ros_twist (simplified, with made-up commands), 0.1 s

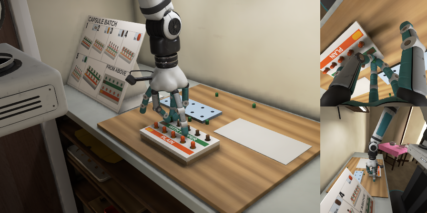R 492 48 52, 0 0 -100, 100 0 0, 5, tips 0 -10 147, 92 -30 144, 7 9 146, -6 9 146, -92 -30 144. Base. Camera 2 -589 451, 53 74 -41, 79 -61 -8

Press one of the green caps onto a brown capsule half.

twist: {linear: {x: -0.001, y: -0.003, z: -0.017}, angular: {x: 0.00, y: 0.00, z: 0.00}}
gripper: {position: 0.011}
thumb: {thumb_x: 0.000, thumb_y: 0.000, thumb_z: 0.000}
index: {index_x: 0.000, index_y: 0.000, index_z: 0.000}
middle: {middle_x: 0.000, middle_y: 0.000, middle_z: 0.000}
ring: {ring_x: 0.000, ring_y: 0.000, ring_z: 0.000}
little: {little_x: 0.000, little_y: 0.000, little_z: 0.000}
cmd_vel: {linear: {x: 0.000, y: 0.000}, angular: {z: 0.00}}
